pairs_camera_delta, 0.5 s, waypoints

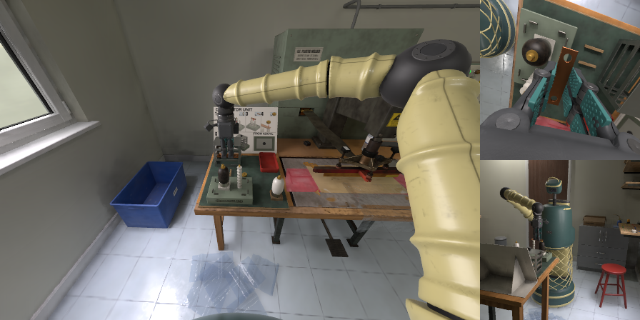R -53 -33 698, 1 83 55, 3 -55 83, 21. Head 3 34. Camera 571, 0 -82 -57

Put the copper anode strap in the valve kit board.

position x=-23 y=+38 z=+116 rotation rx=+0.4 ry=+0.0 rz=-0.1 grip=-8
